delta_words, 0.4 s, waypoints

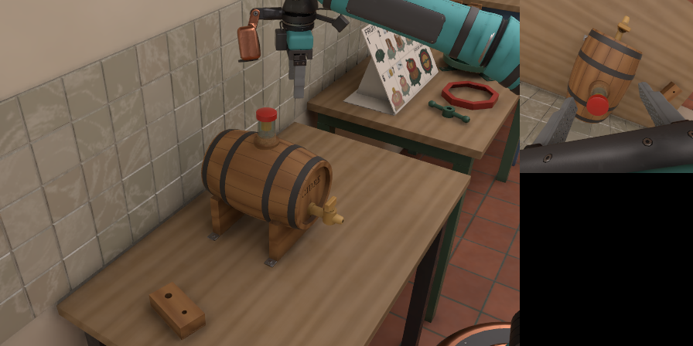R 73 486 1065, 0 100 0, 6 0 -100, 84. Camera 898, 0 56 83, 100 1 0

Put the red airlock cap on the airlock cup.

R right 5 up 1 near 2 tipaway 0
